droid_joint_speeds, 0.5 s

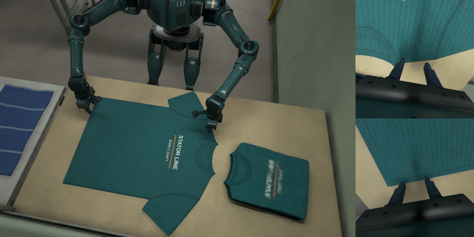R joints 92 35 -111 55 -77 75 -73, 596 -314 859, -1 0 -100, 100 3 -1, 50. L joints 87 40 -99 65 -88 79 -64, 578 311 862, 1 1 -100, -100 -3 -1, 50. Torso joints 365. Base. Camera 1136 254 1934, -47 -9 -88, -20 98 1

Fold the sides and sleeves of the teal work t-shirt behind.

[-0.14, -0.05, 0.01, -0.13, -0.01, -0.10, -0.06, 0.55, -0.12, -0.05, -0.01, -0.09, -0.03, -0.11, -0.03, 0.55, 0.000, 0.000, 0.000, 0.000]
